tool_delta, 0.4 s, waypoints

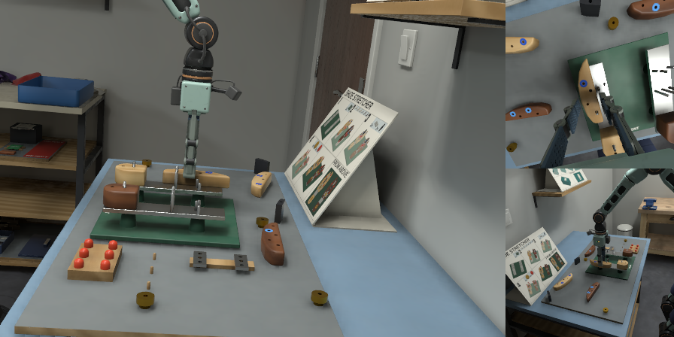R -103 324 1236, 0 100 -1, 8 -1 -100, 46. Base. Camera 1229, 3 25 97, 99 -10 0

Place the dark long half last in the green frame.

R532549476501500465500 B500500500
